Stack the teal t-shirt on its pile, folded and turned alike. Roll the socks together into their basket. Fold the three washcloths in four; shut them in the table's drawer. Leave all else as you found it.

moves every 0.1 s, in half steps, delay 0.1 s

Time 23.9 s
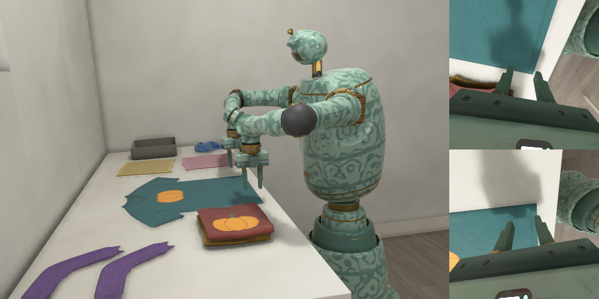C513 R505609650500600500597500523040e512545722 L517610572500600500599500515040e547542508

R504506501500508500500
R502502500 L502500500
hold
hold
hold
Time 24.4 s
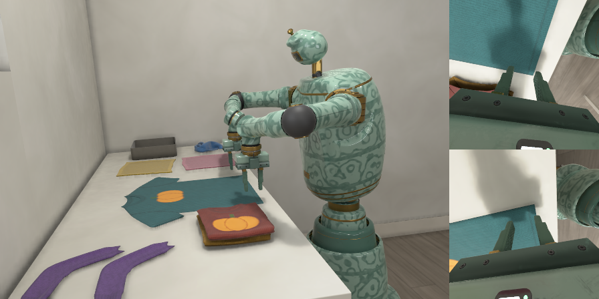C513 R506611651500600500599500515040e512546722 L518611572500600500599500515040e547542508

hold
hold
R500498498
hold
R502498500
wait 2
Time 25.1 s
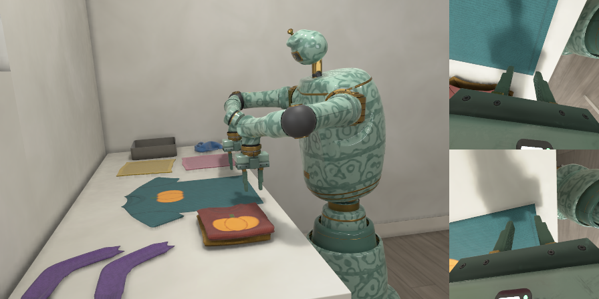C513 R506611651500600500599500515040e512546722 L518611572500600500599500514040e547542508

R500502500 L500502500
R500506500 L500506498
R498508502 L500508498
R498510502 L500510498
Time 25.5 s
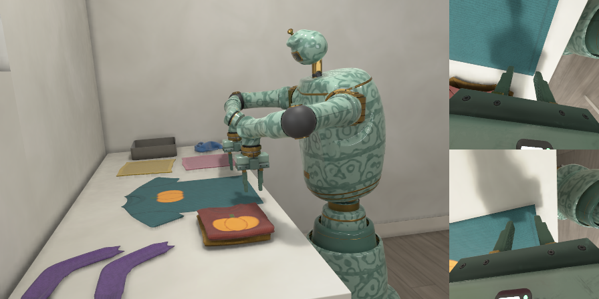C513 R506612651500600500599500515040e512547722 L518612572500600500599500515040e547543508

R498510502500502500500 L500510498
R500510500 L498510498
R500508500 L498508498
R500510500 L500510500
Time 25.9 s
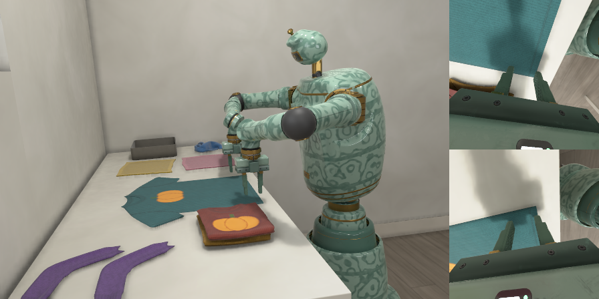C513 R505614651500600500599500514040e512548722 L517615572500600500599500515040e547544508

R500510502 L502510500
R500510502 L502510500
R500510500 L500510500
R502510500 L500510500
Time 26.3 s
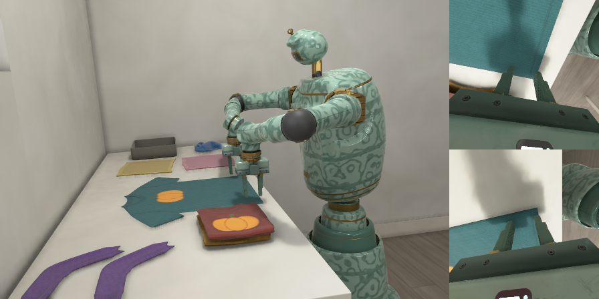C513 R505617651500600500599500514040e512549722 L517617572500600500599500514040e547545508

R502510500 L500508500
R502508500 L500508500
R500510500 L502510500
R500510500 L502510500
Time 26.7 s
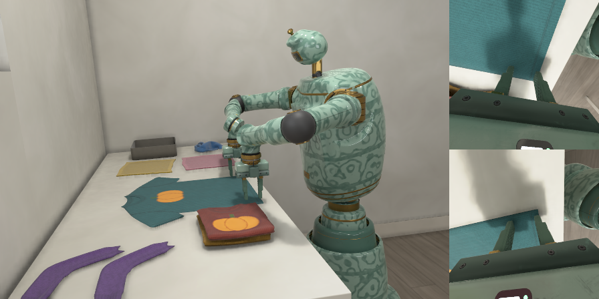C513 R505619651500600500599500514040e512550722 L517619572500600500599500515040e547546508

R502510500 L502510500
R502508500 L500510500
R502510500 L500510500
R500500500 L502496500
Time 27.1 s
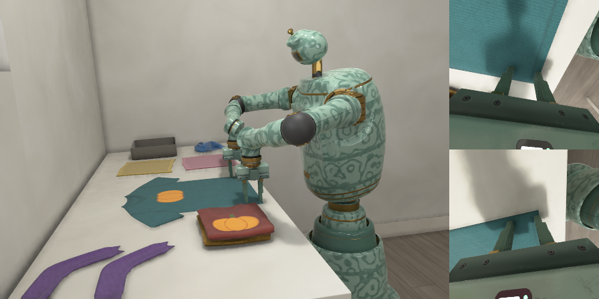C513 R505621651500600500599500514040e512552721 L517621572500600500599500515040e547548508

hold
hold
R502500500
hold
hold
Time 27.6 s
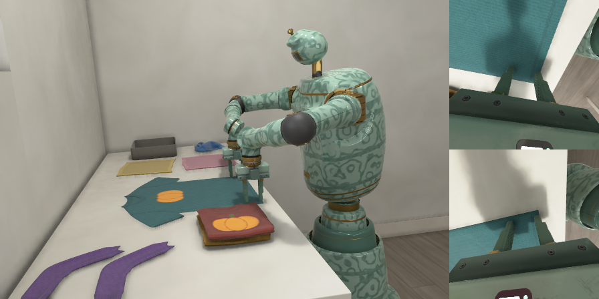C513 R505621651500600500599500514040e512551721 L517621572500600500599500515040e547548508

L500500500
L500502498
R500502498 L500504500
L500504500
R502504500 L500504500
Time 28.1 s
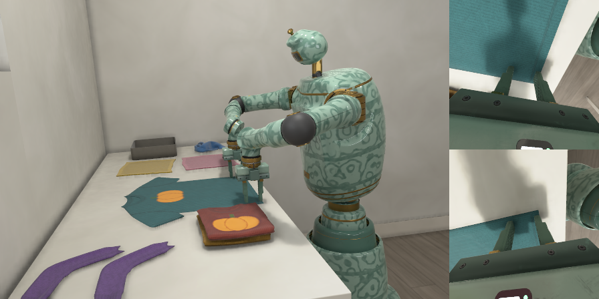C513 R505621651500600500599500514040e512552721 L517621572500600500599500515040e547548508

L500506500
L500506500
L500506500
R500504500500500500495 L500506500500500500495
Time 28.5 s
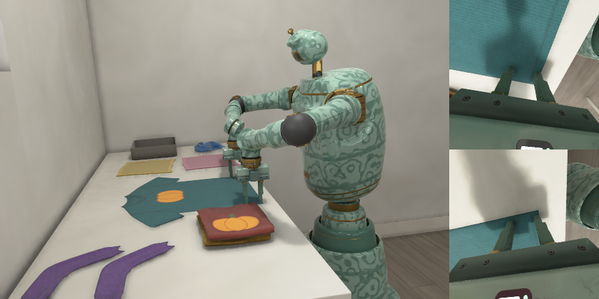C513 R505621651500600500599500514040e512552721 L517622572500600500599500515040e547548508

hold
hold
L500504500
R500504500502500500495 L500504500500500500495
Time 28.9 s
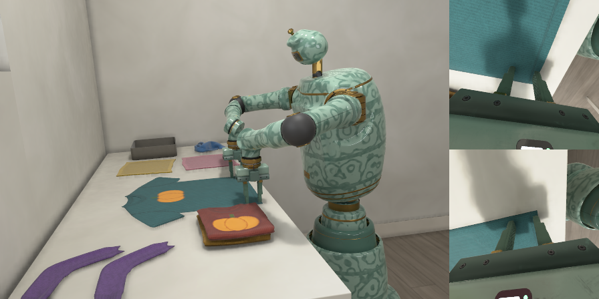C513 R505621651500600500599500514035e512552721 L517622572500600500599500514035e547548508

hold
hold
hold
R500502500
hold
R500504500
hold
hold
hold
L500506500
hold
hold
L500504500
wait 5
L500506500
hold
hold
L500504500
hold
hold
hold
hold
L500506500
hold
hold
L500504500
hold
hold
hold
L500506500
hold
hold
L500504500
hold
hold
hold
L500506500
hold
hold
L500504500
hold
hold
hold
L500506500
hold
R500506500500500500495 L500504500502500502495
R500504500
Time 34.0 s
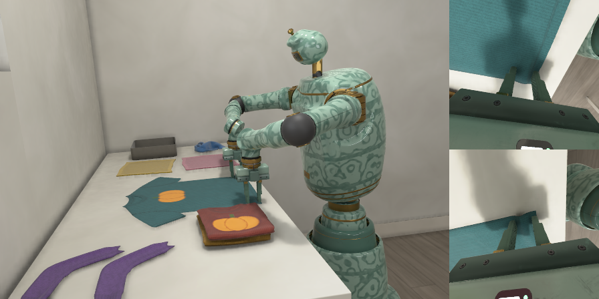C513 R505621651500600500599500514030e512551721 L517622572500600500599500514030e547548508

R500504500500500500497 L500506500500500500500
R500504500500500500490 L500506500500500500497
hold
R500504502500500500509 L500504498
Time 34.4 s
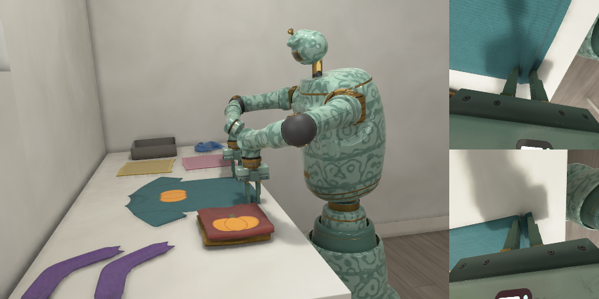C513 R505621651500600500599500514016e512551721 L517622572500600500599500514023e547548508

hold
hold
R502504500500500500496 L500506500498500500497
hold
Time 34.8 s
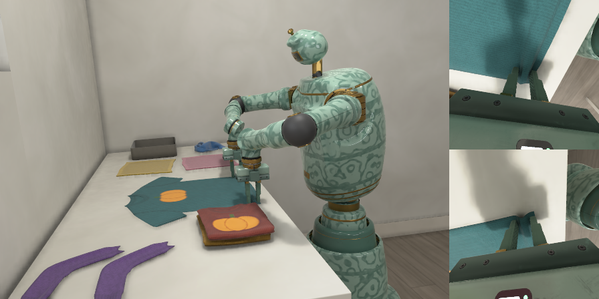C513 R505621651500600500599500515023e512552721 L517622572500600501599500514020e547548508

R500504500500500500497
L500504500
R500506500500500500497 L500504500500500500495
hold
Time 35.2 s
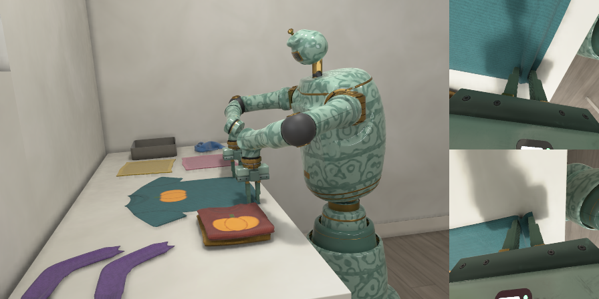C513 R505621651500600500599500515015e512552721 L517622572500600500599500514015e547548508

R500504502
L500506500
R500504500500500500495 L500506500500498500495
hold
R500504500502500500497 L500504498500500500497
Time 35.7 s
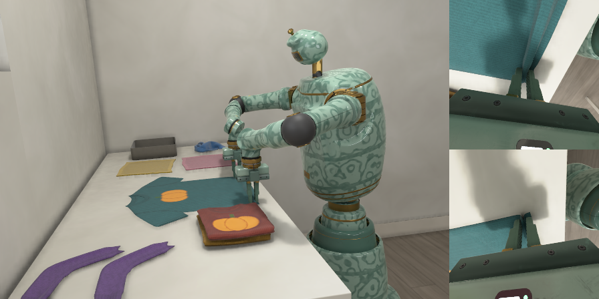C513 R505621651500600500599500515011e512552721 L517622572500600500599500515011e547548508

hold
R500504502500500500495 L502506500
hold
hold
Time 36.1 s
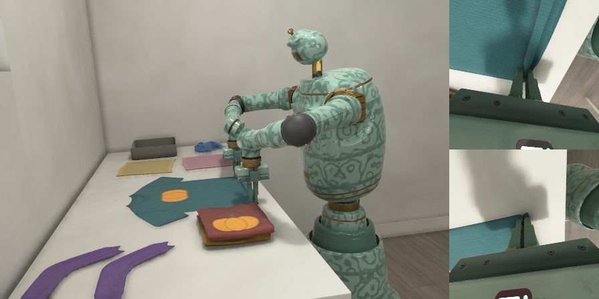C513 R505621651500600500599500515003e512552721 L517622572500600500599500515007e547548508

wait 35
L502504500
hold
hold
L502506500
hold
hold
hold
hold
hold
hold
hold
L502504500
hold
hold
L502506500
hold
hold
hold
R498492500 L500494498
R498478500 L500480498
R496462499 L498462500500500500495
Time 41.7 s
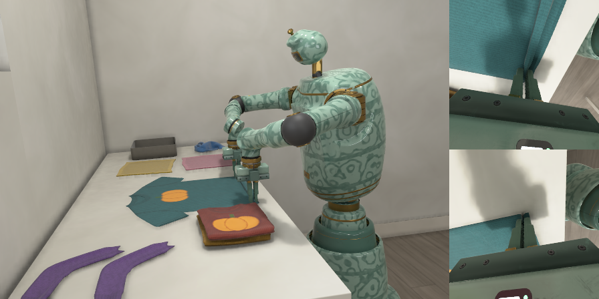C513 R505620651500600500599500515003e512551721 L517621571500600500599500515006e547548508

R496452499500502502500 L498450502
R492450499501502504500 L494450501499500504500
R488452498501500506500 L488452498499500506500
R482452499499500506500 L484452498499500506500
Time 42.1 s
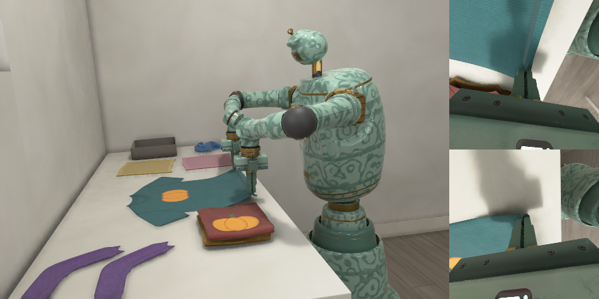C513 R504610651498600500599502514003e512546722 L516612572498600500599502515003e548543507

R480452501499500506500 L482452499499500506500
R476454500499500506500 L478454501499500506500
R472454498499500508500 L472454500499500508500
R468454499499500508500 L468456499499500508500
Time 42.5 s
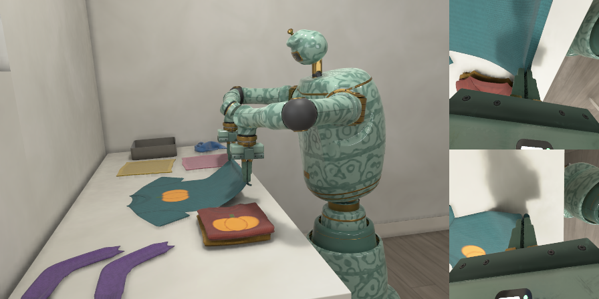C513 R499600651493600499599507514003e512540722 L511601571494600499599506515003e548538507

R465456501499500508500 L466456499499500506500
R462458500499500506500 L462456500499500506500
R462460500499500506500 L462460500499500508500
R467468501501500506500 L467468501
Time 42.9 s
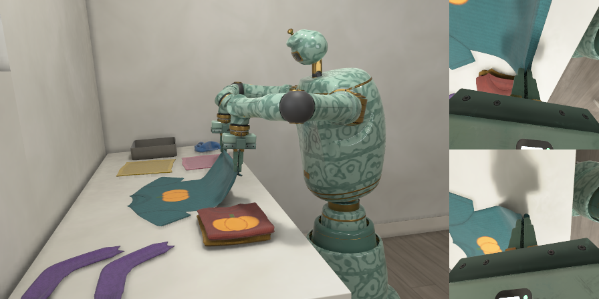C513 R491591650489599498598511514003e513535722 L503592571489599499598511515003e547533509

R476478500501500506500 L476478500499500504500
R488488500 L488488500
L496496499
L500498500500500502500
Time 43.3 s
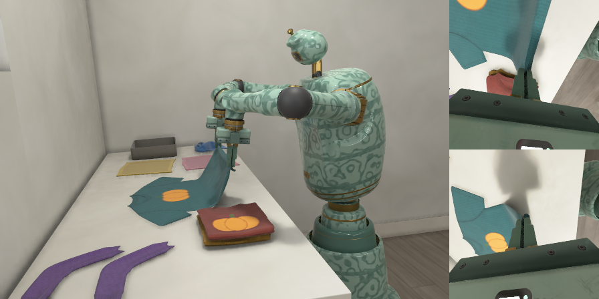C513 R487587651486599499598514515003e513532721 L499588571487599499598513514003e545530511

hold
L502500500
hold
R500500502
hold
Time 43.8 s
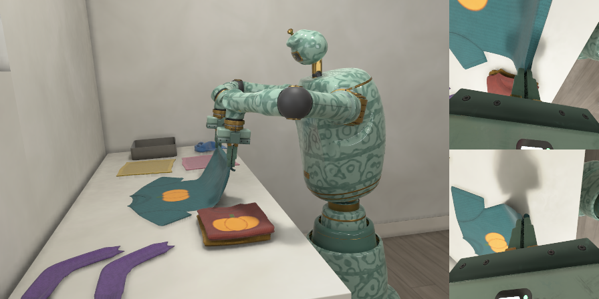C513 R487587651486599499598514515003e513532721 L499588571486599498598514514003e546530511

R502500502
hold
hold
hold
R484488500500502502500 L484488500500500502500
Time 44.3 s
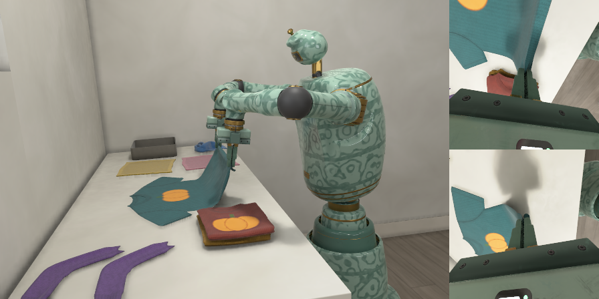C513 R487587651486599499598514515003e513532722 L499588571486599498598514514003e546530511

R464474499499502504500 L464474499499500504500
R445458500499500508500 L446458498497500508500
R435448500498500510500 L436448498497500510500
R433442500498500510500 L433442500498500510500
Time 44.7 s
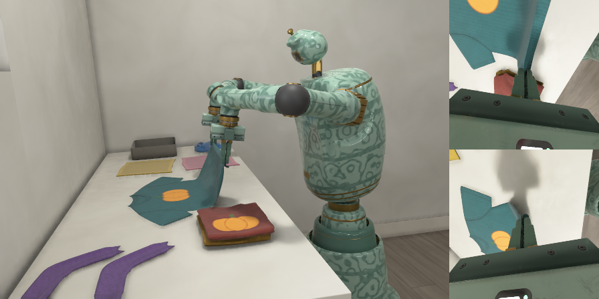C513 R480582651484599498598517514003e513529720 L492584571484599498598516514003e544528513

R435442500498500510500 L436440498498500512500
R439442499498500512500 L441440499498500512500
R445438500498500512500 L445438500498500512500
R451436501498500512500 L451438501498500510500
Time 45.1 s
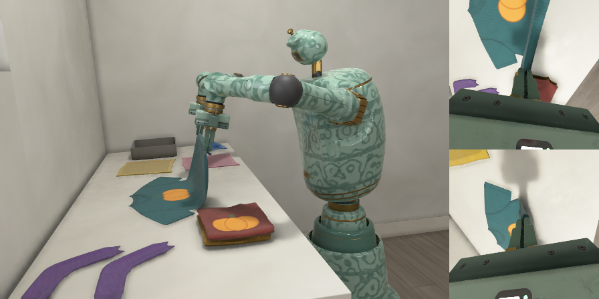C513 R467570651477597497596523514003e512524716 L478571571477597497596523514003e540522519

R455436503498500510500 L457436502498500510500
R461436504498500510500 L463434502498498512500
R469434503498500510500 L469436503496498512500
R475432504498500512500 L475434502497500510500
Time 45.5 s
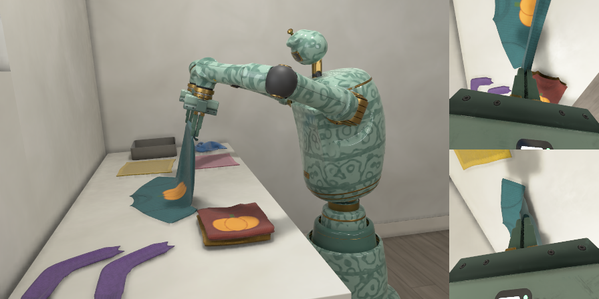C513 R457557651471596495595530513003e513518712 L469558571470595496594530514003e539515525

R481432505498500512500 L481432503498500510500
R487430506498500510500 L487430506498500510500
R493428507500500510500 L495428507498500510500
R497424508500500510500 L499424508498500512500
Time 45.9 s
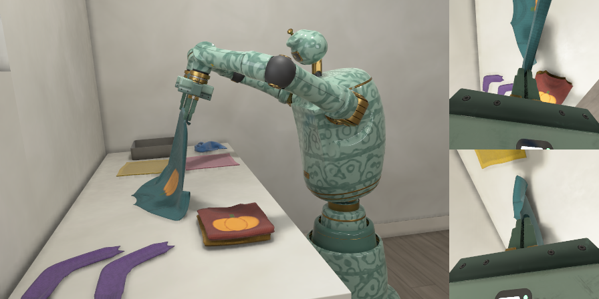C513 R452542652464593494592536513003e515511710 L464544572464593494592536514003e539509531

R501420508498500512500 L501420508498500512500
R503416509498500512500 L503418509498500510500
R503418509498502510500 L505418509498500510500
R505422507498502510500 L505422507498500512500
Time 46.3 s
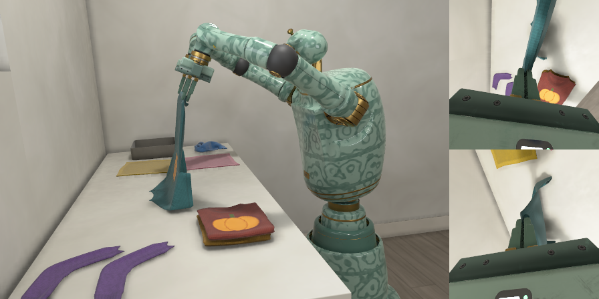C513 R452526654457590493589544513003e519504709 L464527574457590494589543513003e542501535

R507426505498500510500 L507428505497500510500
R513434506499500508500 L514436504499500508500
R523440506499500506500 L523440506499500506500
R540446506 L542446506
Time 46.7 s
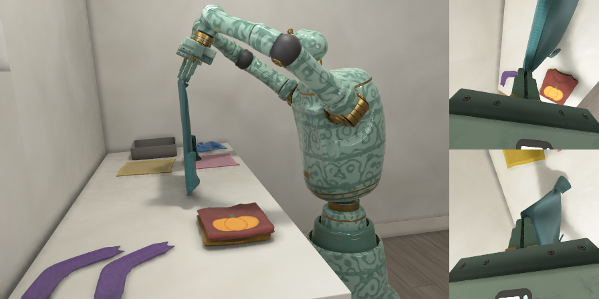C513 R454511655452587492586549512003e523497707 L466512575452587493586549513003e545494539

R557448509 L558448507
R571454511 L571454509
R577462512 L579462512
R577474512 L577476512
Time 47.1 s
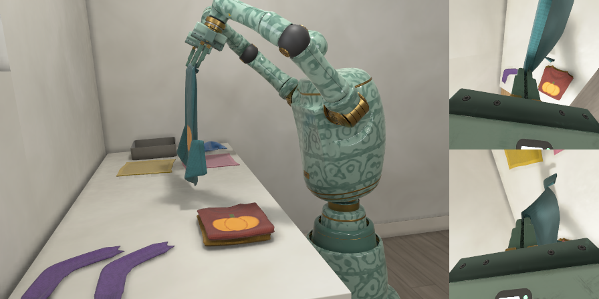C513 R465500657450586492585550512003e529491710 L477501577450586492585551513003e552488538

R575486511 L575488511
R573496511 L573496511
R573500511e521502534 L573500511
R573500511 L575502511
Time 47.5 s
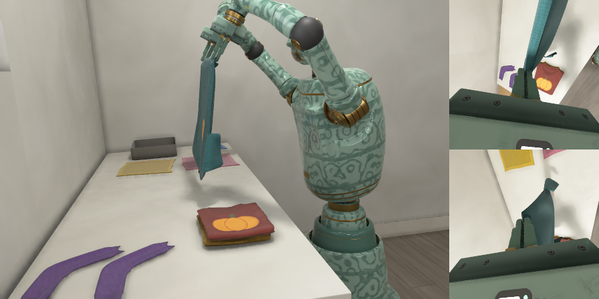C513 R481497659450586492585551513003e536488717 L492498579450586492585551512003e560484533

R571502509 L573504511
R560504507 L559504509
R543504507 L542504506
R522502503 L522504503
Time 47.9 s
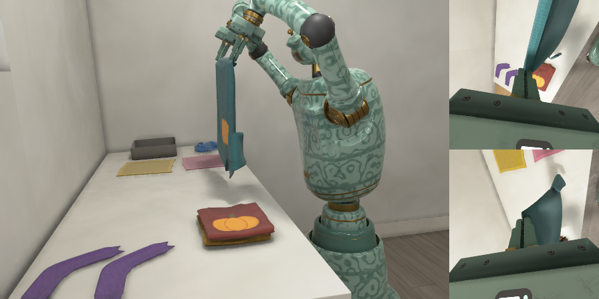C513 R495497661450586493585551513003e541489723 L507499582450586492585551512003e566483529

hold
hold
hold
hold
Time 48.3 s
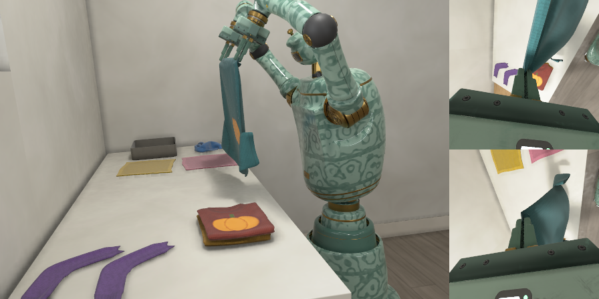C513 R498498661451587493586550513003e542489724 L510499582451587492586550513003e567483528

hold
L500498502
hold
hold
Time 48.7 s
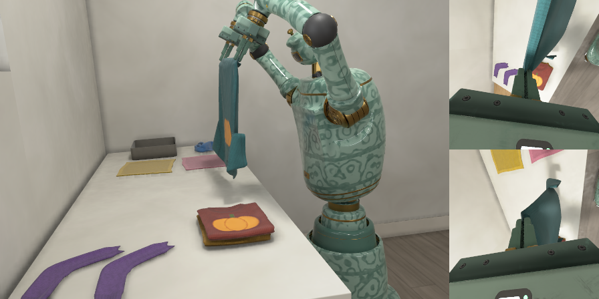C513 R498498661450587493586550513003e541489724 L510499582451587492586550513003e567483528

hold
hold
hold
hold
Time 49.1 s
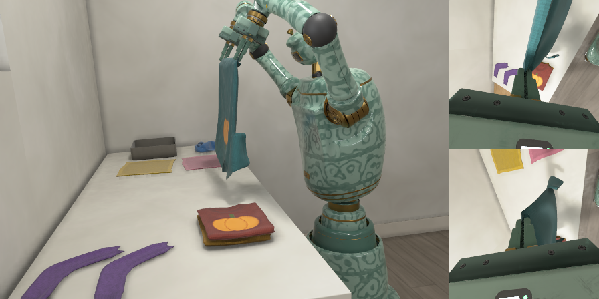C513 R498498661450587493586550513003e541489724 L510499582451587492586550512003e567483528

hold
hold
hold
hold
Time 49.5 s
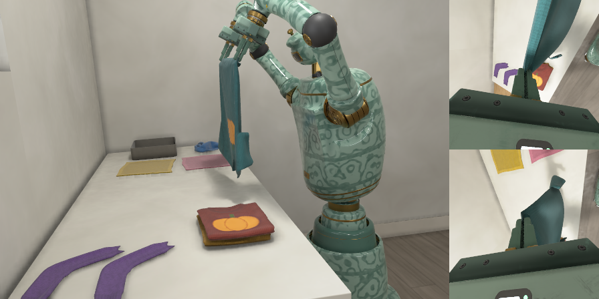C513 R498498661450587493586550513003e541489724 L510499582451587492586550512003e567483528

hold
hold
hold
hold
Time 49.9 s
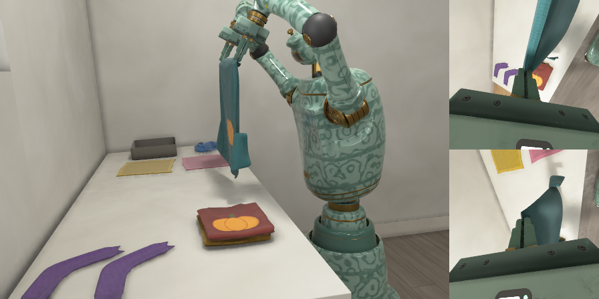C513 R498498661450587493586550513003e541489724 L510499582451587492586550512003e567483528

hold
hold
hold
hold
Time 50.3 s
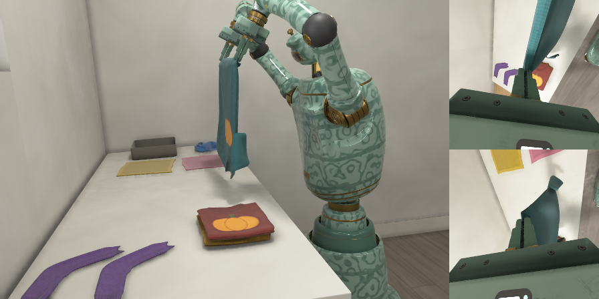C513 R498498661450587493586550513003e541489724 L510499582451587492586550512003e567483528

hold
hold
hold
hold
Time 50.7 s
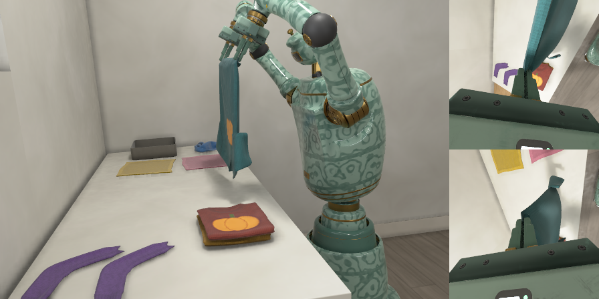C513 R498498661450587493586550513003e541489724 L510499582451587492586550512003e567483528

hold
hold
hold
hold
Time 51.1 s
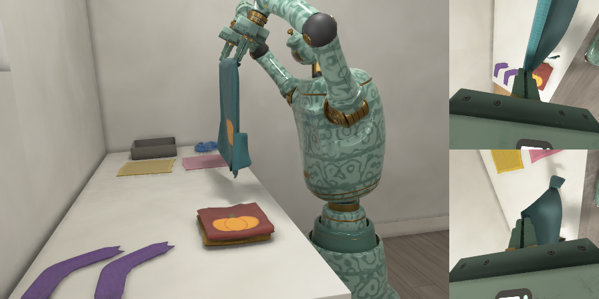C513 R498498661450587493586550513003e541489724 L510499582451587492586550512003e567483528

hold
hold
hold
hold
